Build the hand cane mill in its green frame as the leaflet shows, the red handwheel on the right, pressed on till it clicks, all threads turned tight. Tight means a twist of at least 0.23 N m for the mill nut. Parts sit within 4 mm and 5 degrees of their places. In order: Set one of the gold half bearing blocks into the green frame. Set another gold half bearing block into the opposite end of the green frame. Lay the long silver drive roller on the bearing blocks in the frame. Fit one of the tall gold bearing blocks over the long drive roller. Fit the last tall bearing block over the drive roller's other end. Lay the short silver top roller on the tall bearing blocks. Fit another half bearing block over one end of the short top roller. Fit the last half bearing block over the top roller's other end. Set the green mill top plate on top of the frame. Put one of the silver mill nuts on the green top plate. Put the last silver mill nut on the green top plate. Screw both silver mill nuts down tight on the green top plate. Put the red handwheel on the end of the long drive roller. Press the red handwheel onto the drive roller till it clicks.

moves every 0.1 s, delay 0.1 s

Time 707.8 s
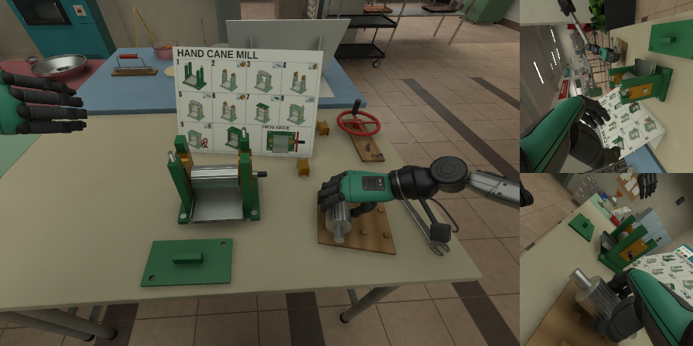C548 R546614325479596517404476516044t519517624i521575625m504575625r488576621l472571609e624547249 L419554329511557582401499514047t515484625i521422625m504422625r488422622l472420609e396586243 E497540

R476446506503508501500
R468448508504511502500t500552476r501494499l500498500
R465453508505513502500
R464453508505514503500t499552477m501482494
R462454507505514503500e492501522
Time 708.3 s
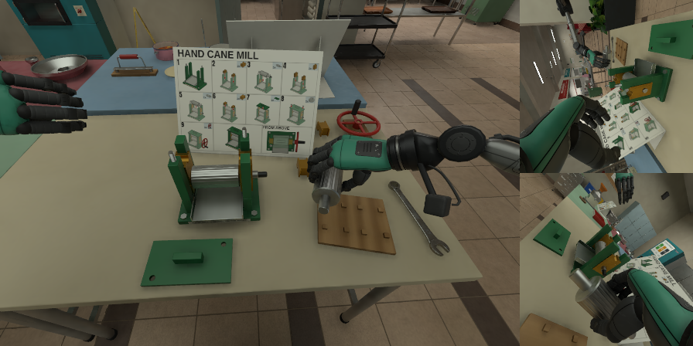C548 R535591329480595526408473528044t519516625i522575625m504575626r488575621l472570609e624544251 L419554329511557582401499514047t515484625i521422625m504422625r488422622l472420609e396586243 E497540

R461455505506515504500e489503526
R459457504507516504500e485506531
R459459504508517505500t498552477i498470490l501498500e479512536
R459462504508517505500e474515540
R461468502508518506500e467517542
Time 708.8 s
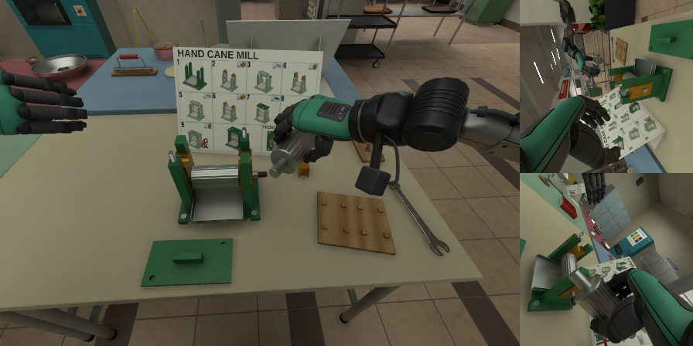C548 R515571334484590540420464548044t518516625i522574625m504575626r488575621l472570609e618547265 L419554329511557582401499514047t515484625i521422625m504422625r488422622l472420609e396586243 E497540

R462472502508518506500e461517542
R464478501508518506500e456517540
R466482502509518506500t498553477l502498499e453516536
R469488501508518506500e451516531
R470492501508518506500e450515527
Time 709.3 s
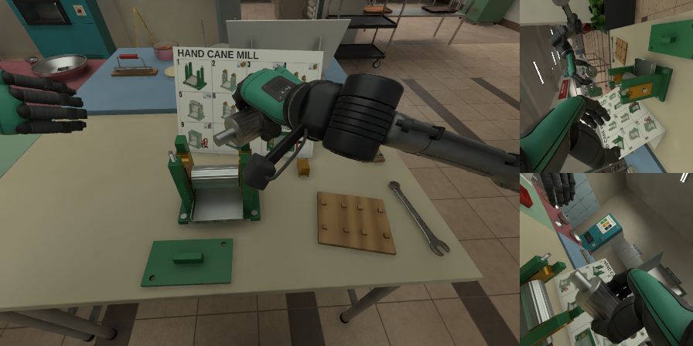C548 R497560336489582556442449563044t517515624i520574625m504574626r488575621l473570609e599556285 L419554329511557582401499514047t515484625i521422625m504422625r488422622l472420609e396586243 E497540

R472497501508517506500e451514521
R474501501508517506500e452513516
R476505501508517506500e454512512
R478509502508517507500t499554477i500472491l500498500e455512508
R480513503507517507500e458513504
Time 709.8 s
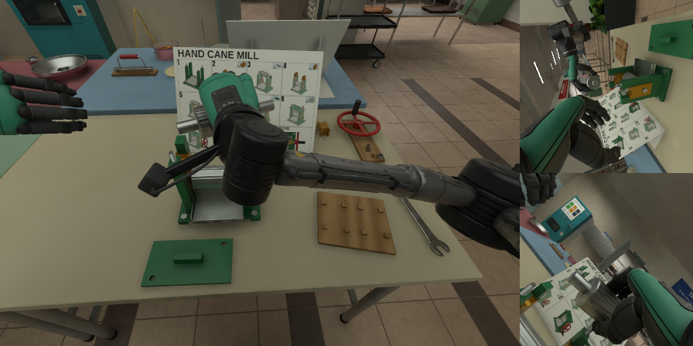C548 R483560338499573568468435569044t515515624i520573625m504574626r488575621l473571609e575563294 L419554329511557582401499514047t515484625i521422625m504422625r488422622l472420609e396586243 E497540

R482516503507517507500e460513500
R484515502507515507500e465511498
R488513501506512506500e472508497
R493507500504508504500t502555477i499474492m501484494e482505498
R497502499e492502499
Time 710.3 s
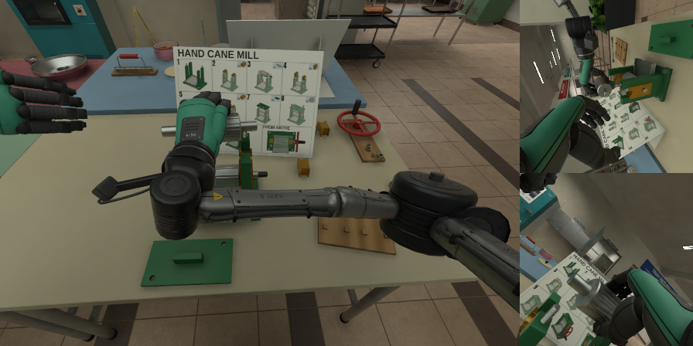C548 R475568340510565575495425566044t513514624i521572625m504574626r488575621l473571609e557569294 L419554329511557582401499514047t515484625i521422625m504422625r488422622l472420609e396586243 E497540

Re498500500
hold
R501496498499500499500
hold
hold
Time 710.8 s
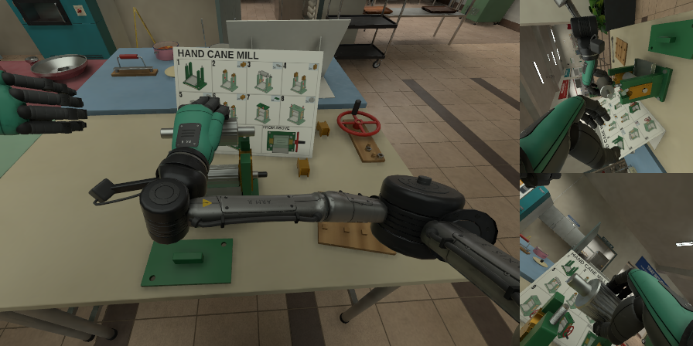C548 R475570341511564576498424565044t513514624i521572625m505574626r488575621l473571609e555570294 L419554329511557582401499514047t515484625i521422625m504422625r488422622l472420609e396586243 E497540

hold
Rt504555477l499497500
R500495497
R501495496
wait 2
R500496498
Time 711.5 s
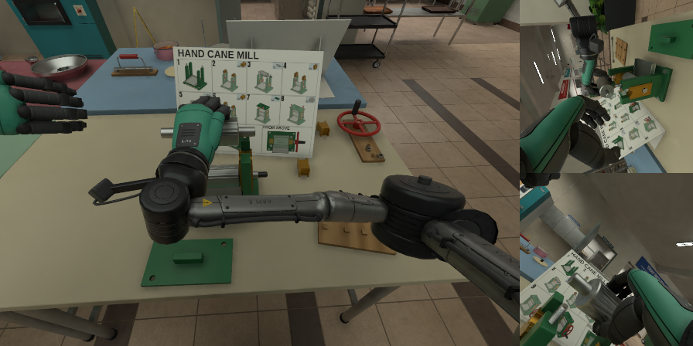C548 R475569340511564576498424565044t513514624i521572625m505574626r488575621l472571609e555570294 L419554329511557582401499514047t515484625i521422625m504422625r488422622l472420609e396586243 E497540

hold
R499497498
R499501498500502498500
R498505499501505496500
R497508500501507494500
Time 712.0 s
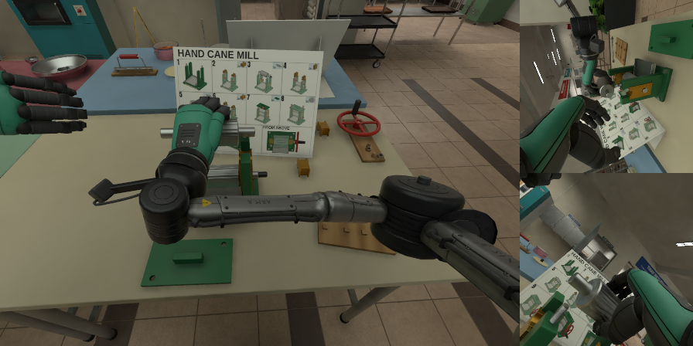C548 R475570341512564576498424565044t513514624i521572625m505574625r488575621l472571609e554570294 L419554329511557582401499514047t515484625i521422625m504422625r488422622l472420609e396586243 E497540

R496510500501507495500
R497517498500504496500t505555477l501497500
R499523498e497507496
R500522498e500507496
R501517498e500506497
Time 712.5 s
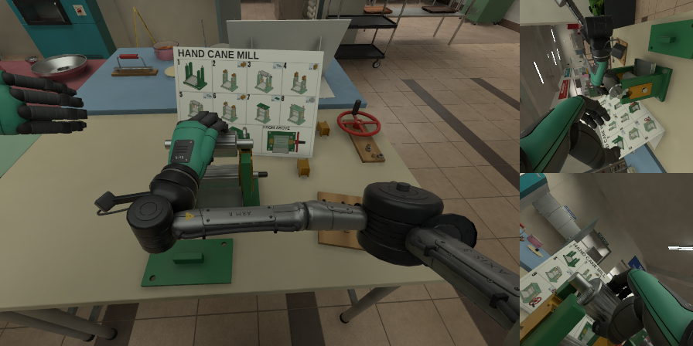C548 R474579341523562575498423564044t515514624i521572625m505573625r488575621l472570609e549572292 L419554329511557582401499514047t515484625i521422625m504422625r488422622l472420609e396586243 E497540

R500512498e500504497
R499511497e499504497
Ri499476492m500484494r500496500l500501500e499501499
R500500498
Rl500498500
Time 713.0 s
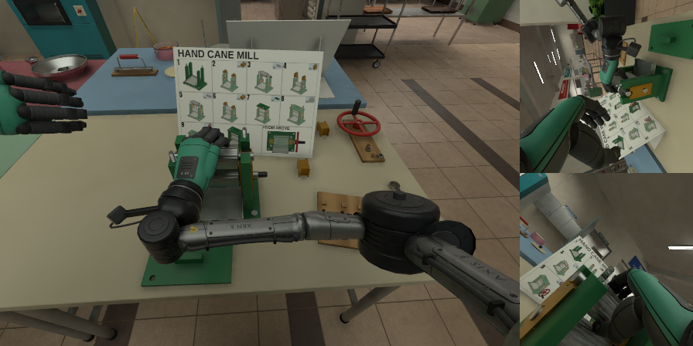C548 R474586341524562575498423564043t514514624i521571625m505573625r488575621l472570609e549575291 L419554329511557582401499514047t515484625i521422625m504422625r488422622l472420609e396586243 E497540

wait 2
R501501499500501501500t501530493i500487497m500491497r500497500l500498500
Rt499500500i500499500m500499500r500499500l500501500
Rt500499500i500501500m500501500r500501500
Rt500498500i500501500m500501500r500502500l500502500
R500501500500500500500t500498500i500501500m500502500r500502500l500502500
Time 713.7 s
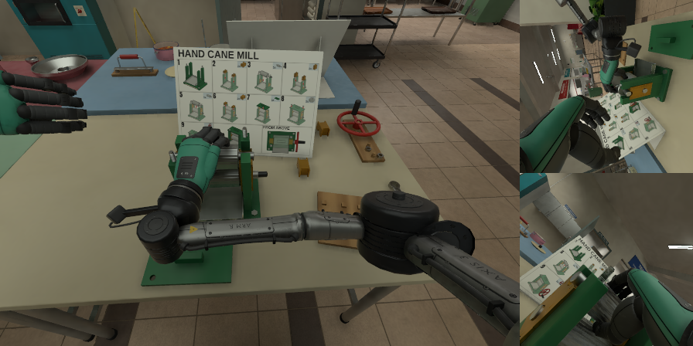C548 R474586341524562575498423564046t514514624i521573626m504575626r488576622l472571609e549575291 L419554329511557582401499514047t515484625i521422625m504422625r488422622l472420609e396586243 E497540

Rt501497500i500501500m500502500r500503500l500503500
Rt502495500i500507500m500508500r500508500l501510500
Rt503491500i500514499m500512500r500513500l500516500
Rt503490500l500515500
R501502501t504490500i500507499m500504499r500505500
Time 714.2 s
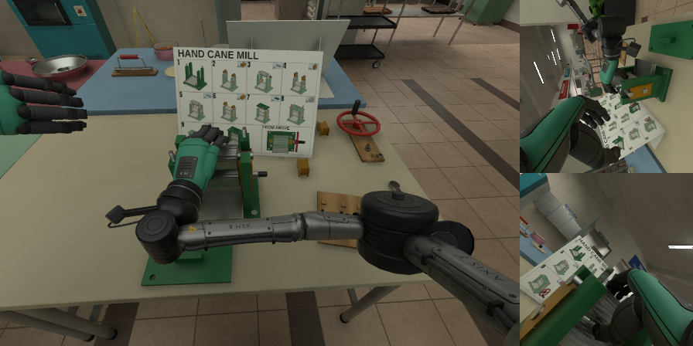C548 R474586341524562575498423564058t513510624i521581626m504584626r488585622l473582610e549575291 L419554329511557582401499514047t515484625i521422625m504422625r488422622l472420609e396586243 E497540

Ri500501500r500499500
hold
R499499498t504492500
R498492493e498506496
R495483488e495511492
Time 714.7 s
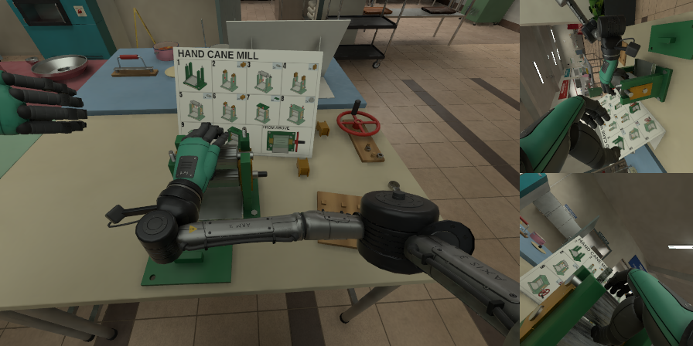C548 R474586341524562575498424564067t515505624i521588625m504587625r488589622l473588609e549575291 L419554329511557582401499514047t515484625i521422625m504422625r488422622l472420609e396586243 E497540

R494476483t499503500e491514489
R494474481501499500500t498505500e489513488
R494477483e490512488
R497484489t499503500e492508491
hold
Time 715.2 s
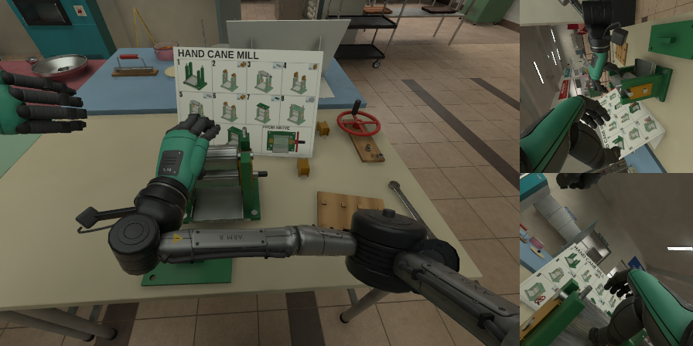C548 R471575333523562575498423564068t516504624i521588625m504587625r488589622l473588609e545580286 L419554329511557582401499514047t515484625i521422625m504422625r488422622l472420609e396586243 E497540

hold
hold
R500500500
hold
R499500500
R499500501
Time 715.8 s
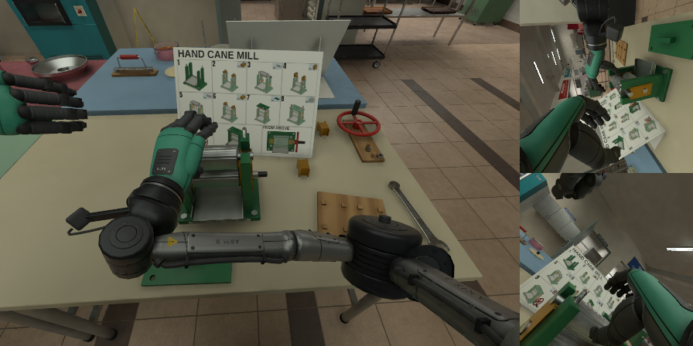C548 R470574332523562575498423564067t515505624i521588625m504587625r488589622l473589609e544581285 L419554329511557582401499514047t515484625i521422625m504422625r488422622l472420609e396586243 E497540

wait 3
Ri500501500
Rt500496501i499505501m500488498r500493499l500501500
Rt500490500i497512500m500467482r500471489l502483501
Rt500485499i495515498m501460463r502454466l506457488
Rt500486498i496512497m502470459r502461452l506452466
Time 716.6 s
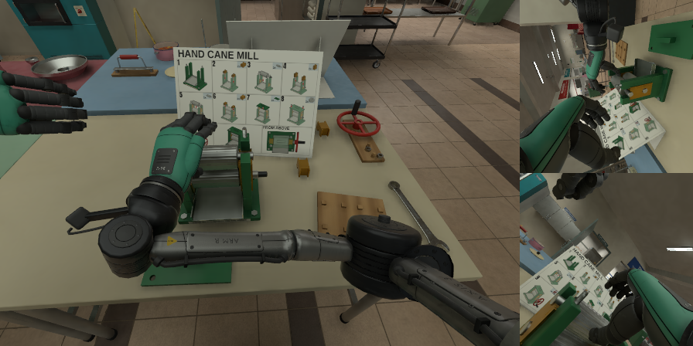C548 R470574332523562575498423564067t515501625i520594626m504573621r488578620l473585610e543581285 L419554329511557582401499514047t515484625i521422625m504422625r488422622l472420609e396586243 E497540

Rm502487471r502480460l503470454
Rr501496480l501491465
Rm500499493l500502483
Rm500500495r500500498l500501493
Rr500501495l500501496
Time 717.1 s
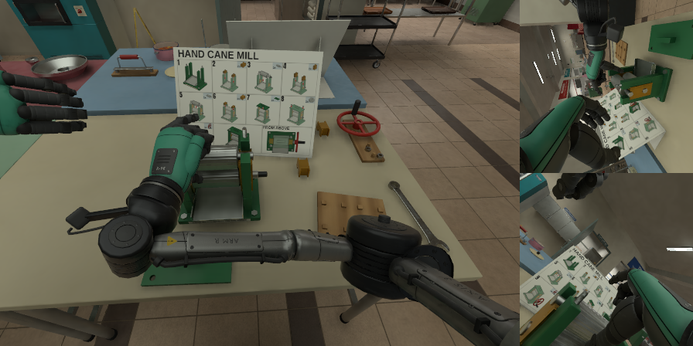C548 R470574332523562575498423564072t515488623i516606623m506543578r490539571l478539564e543581285 L419554329511557582401499514047t515484625i521422625m504422625r488422622l472420609e396586243 E497540

hold
hold
hold
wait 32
R506494502500497497500t500508501i500492502
R512487504500494493500t500513501i500484502
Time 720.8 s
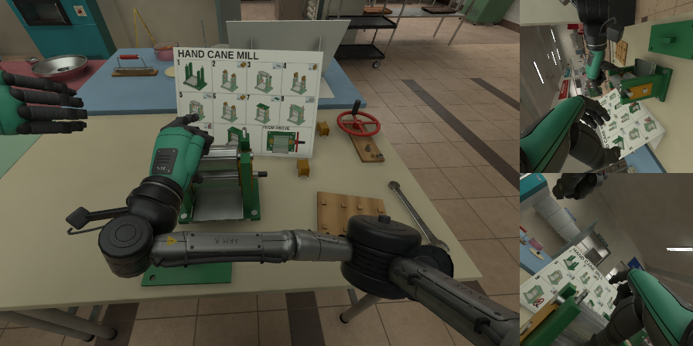C548 R470574332523562575498423564072t515488623i516606623m506543574r490540566l478540560e543581285 L419554329511557582401499514047t515484625i521422625m504422625r488422622l472420609e396586243 E497540

R519481507500491490500t500517501i500481502
R522478509500488488500t500514501i500485501
R524479511500487487500t500507501i500494501
R524482512500487486500t501523499i501478498m500500498r500500498l501500498
R524486513500487486500t499504500i499498500m500501500r500500501l501500500e545483506
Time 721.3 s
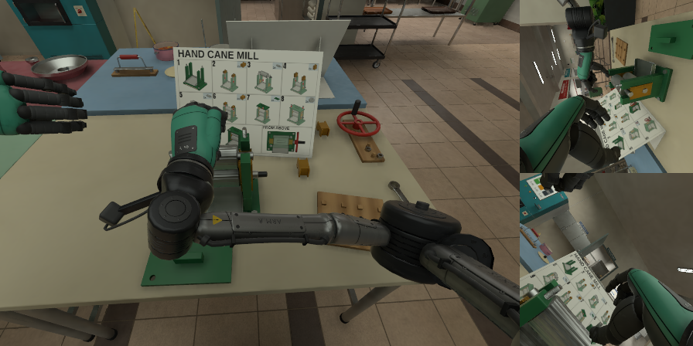C548 R479565336521558579474426562043t515507625i516585626m506543574r490540566l478540560e558577289 L419554329512557582401499514047t515484625i521422625m504422625r488422622l472420609e396586243 E497540

R524489513500487486500t499501499m500500501r500500501e547481503
R525493513500487487500i499509500m500500501r500500501e547481498
R525497513499487487500t500497500
R526501514499487486500
R526505514499487486500
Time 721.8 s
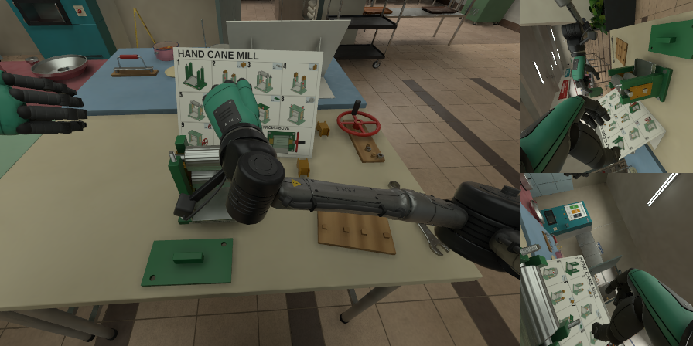C548 R491561343516554582445436553036t515511624i515582625m506544574r490540566l479539559e580569290 L419554329512557582401499514047t515484625i521422625m504422625r488422622l472420609e396586243 E497540

R526508514499487486500
R526511514498487487500
R527516514498487486500
R528520514498487486500
R528525514498487486500
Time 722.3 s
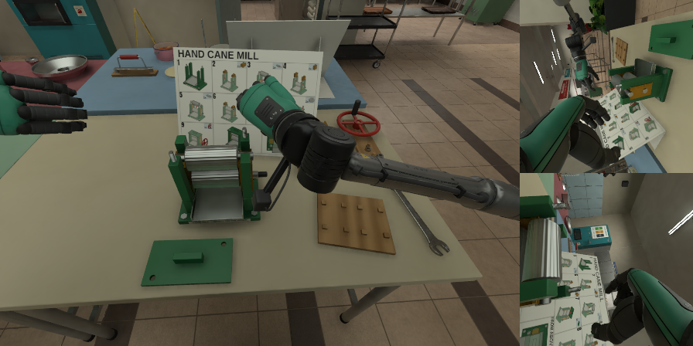C548 R503565350511553584421454539037t515511624i515582625m506544574r490540566l479539559e601559282 L419554329512557582401499514047t515484625i521422625m504422625r488422622l472420609e396587243 E497540

R528528513498487487500
R528532513498487487500
R528536512497487486500e517483486
R529540511497488486500e513483489
R529542510497488487500
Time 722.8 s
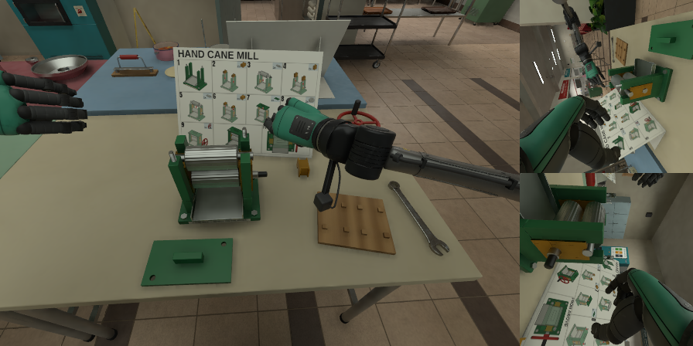C548 R517581357505554584405476521037t515511624i515582625m506544574r490540566l479539559e613551272 L419554329511557582401499514047t515484625i521422625m504422625r488422622l472420609e396586243 E497540

R528544509497488488500
R526543507497489489500
R521536505498492491500
R515527504498494493500
R508516502
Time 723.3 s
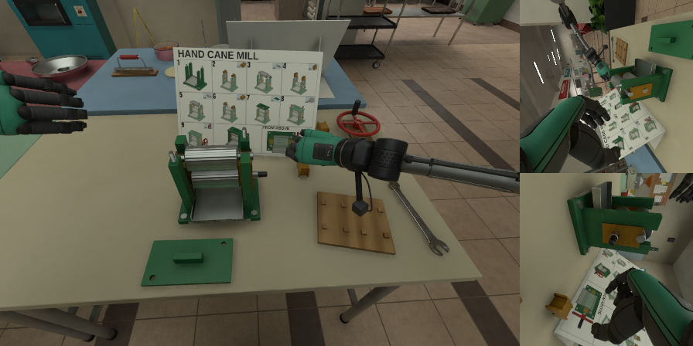C548 R530601360500557582400497503037t515511624i515582625m506544574r490540566l479539559e615545270 L419554329511557582401499514047t515484625i521422625m504422625r488422622l472420609e396586243 E497540

hold
hold
hold
hold
R500508503500499500500t500501500i500499500
R501518506500499499500t501514499i501487499m500500499r500500499l500500499
